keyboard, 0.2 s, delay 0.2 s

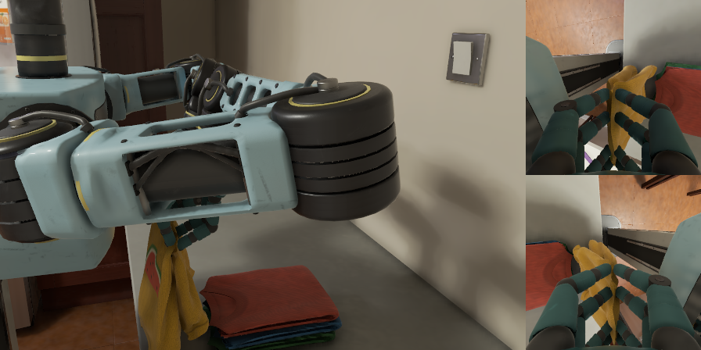R -124 293 627, -40 91 -9, -87 -41 -27, 0, tips 19 -9 128, 19 7 128, -19 10 129, -19 -8 128. L -157 293 736, -38 91 -14, 88 41 26, 3, tips 19 9 128, 19 -11 129, -19 -10 129, -19 8 128. Base. Camera 1292, 1 30 95, 100 -2 0

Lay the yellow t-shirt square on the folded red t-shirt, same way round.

R> d1 f7 w1 x1 L> d1 f6 x3
